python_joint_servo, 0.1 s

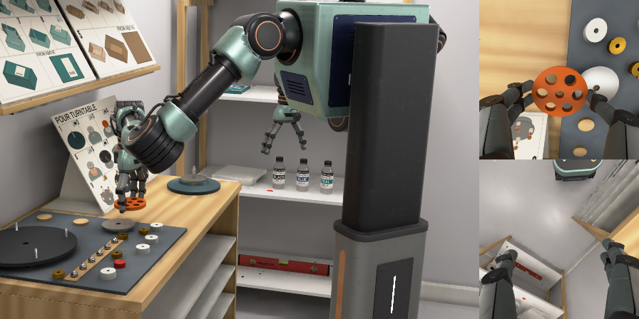R joints 37 -7 72 -6 -109 -88, 593 -180 110, 0 0 -100, 0 100 0, 126, tips 0 -75 146, 12 74 147, -12 74 147. L joints -7 47 108 47 -94 -29, 392 422 60, 2 -1 -100, -75 67 -2, 76, tips 0 49 145, 12 -45 146, -12 -45 146. Torso joints 819. Base. Camera -1165 941 595, 85 -46 -25, -47 -88 3
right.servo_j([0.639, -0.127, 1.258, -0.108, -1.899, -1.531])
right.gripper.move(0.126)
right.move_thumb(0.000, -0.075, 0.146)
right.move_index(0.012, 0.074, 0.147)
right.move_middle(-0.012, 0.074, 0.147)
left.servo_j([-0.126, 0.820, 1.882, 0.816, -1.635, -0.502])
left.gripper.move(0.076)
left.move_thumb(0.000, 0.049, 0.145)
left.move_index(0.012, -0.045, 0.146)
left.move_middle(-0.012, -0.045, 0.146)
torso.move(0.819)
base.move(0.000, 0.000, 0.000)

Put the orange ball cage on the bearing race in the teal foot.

right.servo_j([0.638, -0.127, 1.261, -0.108, -1.900, -1.531])
left.servo_j([0.039, 0.571, 1.857, 0.600, -1.823, -0.570])
left.gripper.move(0.062)
left.move_thumb(0.000, 0.019, 0.141)
left.move_index(0.012, -0.021, 0.143)
left.move_middle(-0.012, -0.021, 0.143)
